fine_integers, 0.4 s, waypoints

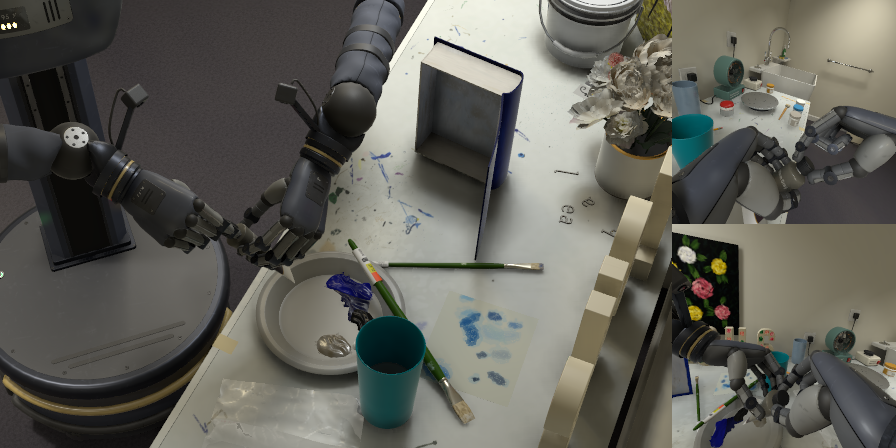R 535 168 222, 12 65 -75, 90 26 36, 7, tips 14 32 124, 16 63 125, 6 45 62, -10 43 56, -22 42 51. L 545 192 197, -11 -75 -65, -98 19 -5, 30, tips 15 -20 125, 21 -65 125, 4 -66 125, -12 -68 122, -28 -63 109. Camera 1460 -18 1374, -59 22 -78, 35 94 0
53477,16820,22216,-14947,-22536,-9357,673,1447,3202,12377,1586,6264,12502,636,4486,6245,-1002,4316,5568,-2187,4164,5088,54521,19244,19727,15111,-18704,7478,3004,1485,-2047,12476,2131,-6485,12509,424,-6617,12480,-1242,-6781,12197,-2769,-6338,10912

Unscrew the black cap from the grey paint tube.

53798,16541,22251,-9787,-26517,-10631,0,1522,4177,12086,1733,5230,12191,633,4496,6250,-1014,4343,5548,-2120,4083,5145,54657,19215,19717,14787,-18715,6757,1390,1514,-3465,12231,2031,-6185,12409,437,-6158,12337,-1322,-6593,12107,-2756,-6396,10912
